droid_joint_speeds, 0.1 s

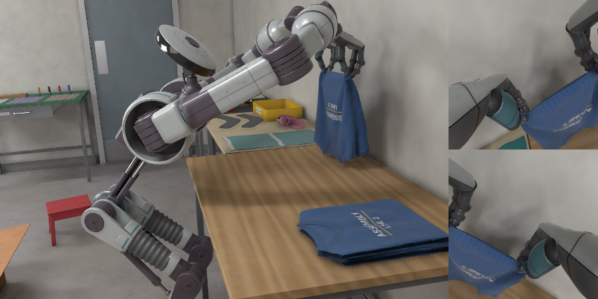R joints 153 12 -84 85 81 -80 57, 759 205 393, 6 3 -100, 94 35 7, 0, tips 22 45 154, 30 62 155, 9 62 155. L joints 153 68 -79 111 -104 100 -123, 685 396 386, 6 2 -100, -94 -34 -7, 0, tips 22 -47 153, 30 -64 155, 7 -62 153. Torso joints 271. Base. Camera 540 -1544 608, -16 95 -28, 99 15 -5

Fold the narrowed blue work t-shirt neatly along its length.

[0.00, -0.01, 0.00, -0.01, 0.00, 0.00, -0.01, 1.00, 0.000, 0.000, 0.000, 0.000, 0.000, 0.000, 0.000, 0.000, 0.000, -0.01, 0.00, 0.00, -0.01, 0.00, -0.01, -0.01, 1.00, 0.000, 0.000, 0.000, 0.000, 0.000, 0.000, 0.000, 0.000, 0.000, 0.000, 0.000, 0.000, 0.00]
